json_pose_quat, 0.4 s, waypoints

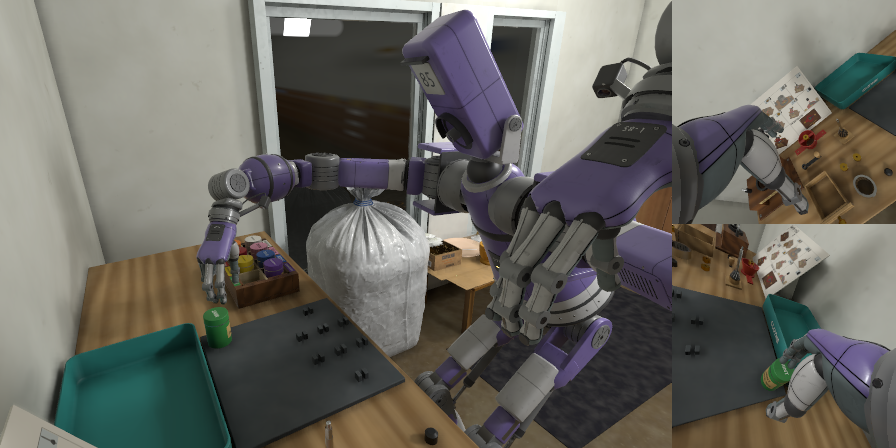R 660 -130 116, -2 0 -100, 53 85 -1, 64, tips 15 7 124, 24 86 126, 6 87 125, -10 40 66. L 436 442 359, 0 0 -100, -100 0 0, 96, tips 15 12 123, 21 -106 124, 4 -106 125, -13 -107 122. Base. Camera 700 628 528, -34 -87 -36, -93 37 -3
{"right": {"position": [0.660, -0.130, 0.116], "rotation": [0.008, -0.278, -0.961, 0.001], "gripper": 0.064, "thumb": [0.015, 0.007, 0.124], "index": [0.024, 0.086, 0.126], "middle": [0.006, 0.087, 0.125], "ring": [-0.010, 0.040, 0.066]}, "left": {"position": [0.436, 0.442, 0.359], "rotation": [0.000, -0.708, 0.707, 0.000], "gripper": 0.096, "thumb": [0.015, 0.012, 0.123], "index": [0.021, -0.106, 0.124], "middle": [0.004, -0.106, 0.125], "ring": [-0.013, -0.107, 0.122]}, "base": [0.000, 0.000, 0.000]}

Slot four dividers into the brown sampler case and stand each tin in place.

{"right": {"position": [0.693, -0.095, 0.108], "rotation": [0.000, -0.270, -0.963, -0.002], "gripper": 0.065, "middle": [0.006, 0.086, 0.125], "ring": [-0.010, 0.041, 0.065]}, "left": {"rotation": [0.000, -0.707, 0.707, 0.000]}}
